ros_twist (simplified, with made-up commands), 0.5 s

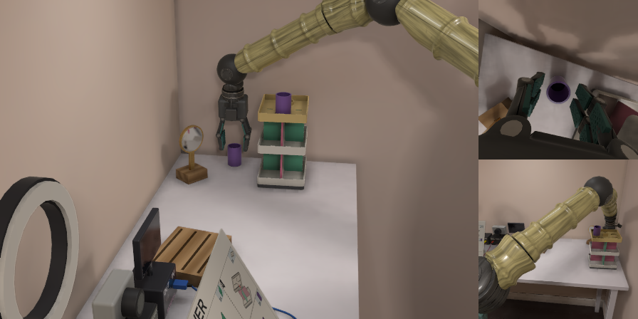R 918 -552 71, 2 -10 -99, -97 -23 0, 59. Base. Camera 280 1058 765, 33 -86 -40, -93 -36 0

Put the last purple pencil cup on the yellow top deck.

twist: {linear: {x: 0.000, y: -0.001, z: -0.029}, angular: {x: 0.00, y: 0.00, z: 0.00}}
gripper: {position: 0.038}
cmd_vel: {linear: {x: 0.000, y: 0.000}, angular: {z: 0.000}}
